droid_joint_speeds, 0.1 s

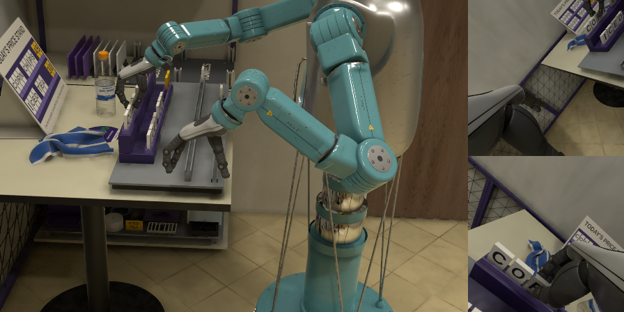R joints 71 1 -71 65 28 -68 55, 614 45 919, 5 3 -100, 99 15 5, 9, tips 15 34 124, 24 57 126, 7 58 125. L joints -24 39 54 134 63 -87 -1, 304 464 974, 0 0 -100, -100 0 0, 96, tips 15 12 123, 21 -106 124, 4 -106 125. Torso joints 323. Base. Camera 1 1589 1599, 18 -87 -45, -97 -22 4

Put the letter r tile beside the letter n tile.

[0.07, 0.03, 0.06, 0.14, 0.05, -0.17, -0.01, 0.76, 0.000, -0.021, 0.000, 0.000, 0.039, 0.000, 0.000, 0.029, 0.000, 0.00, 0.00, 0.00, 0.00, 0.00, 0.00, 0.00, 0.00, 0.000, 0.000, 0.000, 0.000, 0.000, 0.000, 0.000, 0.000, 0.000, 0.000, 0.000, 0.000, 0.00]
